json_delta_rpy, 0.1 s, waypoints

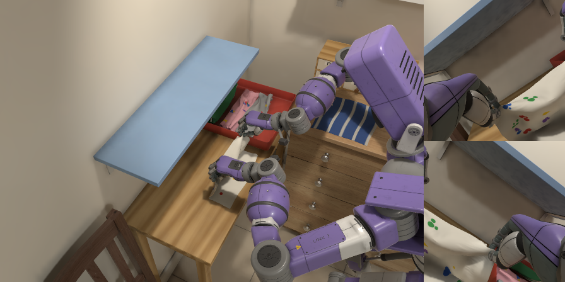R 601 -76 132, 46 2 -89, 89 3 46, 0, tips 16 44 122, 21 58 125, 3 56 125, -12 52 122. L 593 132 130, 45 1 -89, -89 -3 -45, 0, tips 17 -46 121, 22 -60 125, 4 -56 124, -12 -54 122. Base. Camera 190 826 1168, 35 -58 -73, -88 -48 -4

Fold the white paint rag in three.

{"right": {"position": {"x": -12.9, "y": -0.6, "z": -5.5}, "rotation": {"roll": 0.0, "pitch": 0.5, "yaw": -0.1}, "thumb": {"thumb_x": 1.0, "thumb_y": 14.5, "thumb_z": -6.2}, "index": {"index_x": -0.1, "index_y": -12.2, "index_z": -4.3}, "middle": {"middle_x": 0.7, "middle_y": -6.4, "middle_z": -3.0}, "ring": {"ring_x": 0.0, "ring_y": 0.3, "ring_z": 0.0}}, "left": {"position": {"x": -13.6, "y": -0.3, "z": -5.5}, "rotation": {"roll": 0.1, "pitch": 0.1, "yaw": 0.0}, "thumb": {"thumb_x": 0.3, "thumb_y": -12.6, "thumb_z": -6.1}, "index": {"index_x": -1.2, "index_y": 13.2, "index_z": -5.2}, "middle": {"middle_x": -0.3, "middle_y": 2.7, "middle_z": -1.9}, "ring": {"ring_x": 0.0, "ring_y": 0.1, "ring_z": 0.0}}, "base": {"forward": 0.1, "left": -0.1, "turn_left": 0.0}}
